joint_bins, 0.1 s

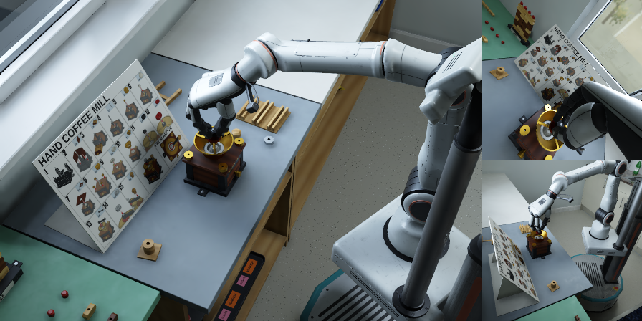R joints -28 -2 108 -4 45 -32, 539 291 179, 5 -7 -100, 74 67 -1, 10, tips 21 49 177, 33 77 178, 8 83 178, -14 61 80, -31 60 72. Torso joints 346. Base. Camera -442 979 1389, 52 -42 -74, -63 -78 -1

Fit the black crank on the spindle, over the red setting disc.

128 128 129 129 127 128 0 128 128 128 128 128 128 128 128 128 128 128 128 128 128 128 128 128 128 128
